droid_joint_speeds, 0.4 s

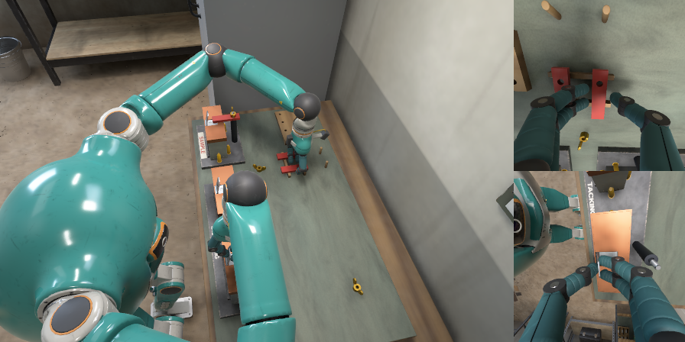R joints 123 59 -62 121 -57 99 -88, 332 -82 161, -16 0 -99, 99 6 -16, 0, tips 0 -9 145, 12 7 146, -12 7 146. L joints 115 71 -84 93 -78 85 -38, 554 240 47, -1 -1 -100, 9 -100 1, 29, tips 0 24 145, 12 -23 147, -12 -22 146. Torso joints 388. Base. Camera 350 -397 854, 8 61 -79, 99 -11 1

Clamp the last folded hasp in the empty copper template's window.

[0.06, 0.00, 0.05, -0.07, 0.08, 0.07, -0.02, 0.91, 0.000, -0.017, 0.001, 0.000, 0.020, 0.000, 0.000, 0.018, 0.000, -0.03, -0.01, -0.01, 0.00, -0.02, -0.03, 0.00, 0.86, 0.000, -0.008, 0.000, 0.000, 0.014, 0.000, 0.000, 0.013, 0.000, 0.000, 0.000, 0.000, 0.000]
